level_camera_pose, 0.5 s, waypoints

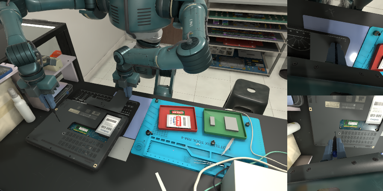R -359 460 472, 1 100 1, 99 -1 -10, 10. L -89 564 637, 1 100 3, 92 0 -38, 4. Base. Camera 625, -2 67 74, 100 3 0
R410615368501600501599499490010 L478641409501600503592500462004 B500500500

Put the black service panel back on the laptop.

R410615368501600501599499490000 L471641388500600502593500462000
